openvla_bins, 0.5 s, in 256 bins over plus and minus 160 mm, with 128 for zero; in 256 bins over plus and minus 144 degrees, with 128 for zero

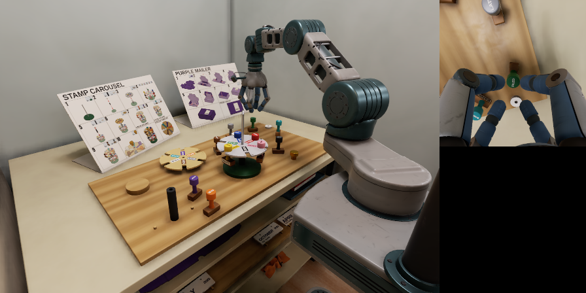R 152 -176 1109, 2 90 43, 41 -40 82, 38, tips 0 -29 157, 28 0 157, 0 29 158, -28 0 157. Base. Camera 452, -2 -90 -43

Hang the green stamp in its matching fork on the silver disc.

128 131 131 128 130 129 62 128 128 128 128 128 128 128 128 128 128 128 128 128 128 128
